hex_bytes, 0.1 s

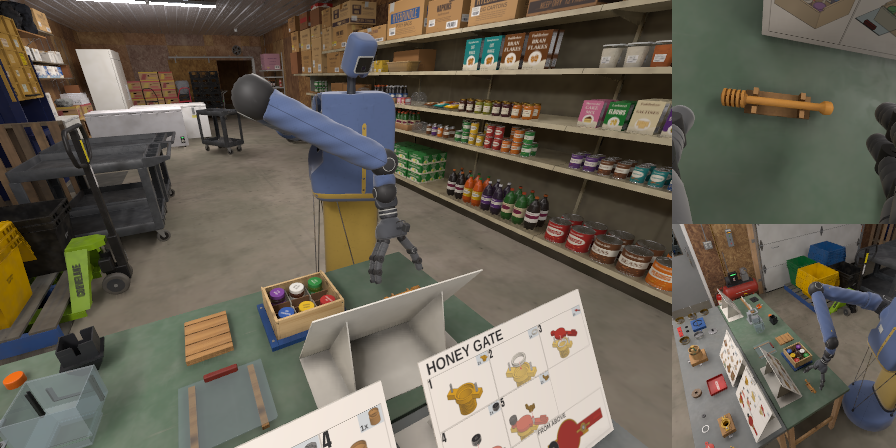R 191 587 836, 15 90 -42, -88 -7 -46, 152, tips 0 -90 177, 15 88 178, -15 88 178. Base. Camera 1485, -1 44 90, 100 2 0

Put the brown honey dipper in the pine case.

7DB80584B8058107F1000800800800800800800800800800800800800
